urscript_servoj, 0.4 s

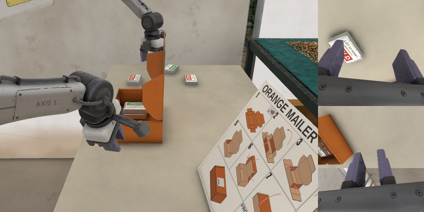R joints 46 64 -86 123 58 -47 72, 355 -217 140, 13 42 -90, -13 -89 -44, 24. L joints 36 79 -76 101 71 -55 85, 350 504 98, 0 0 -100, 85 -53 0, 86. Torso joints 487. Base. Camera 527 -799 539, -10 88 -46, 99 11 1
servoj([0.8038, 1.1085, -1.4952, 2.1553, 1.0172, -0.8140, 1.2531]) # right
rq_move(191) # right
servoj([0.6369, 1.3790, -1.3233, 1.7655, 1.2345, -0.9561, 1.4785]) # left
rq_move(22) # left
set_torso([0.487])
set_base([0.000, 0.000, 0.0000])

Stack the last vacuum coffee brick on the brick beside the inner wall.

servoj([0.8035, 1.1081, -1.4957, 2.1535, 1.0178, -0.8131, 1.2516]) # right
servoj([0.7048, 1.2640, -1.2815, 1.2777, 1.4812, -0.9804, 1.2382]) # left
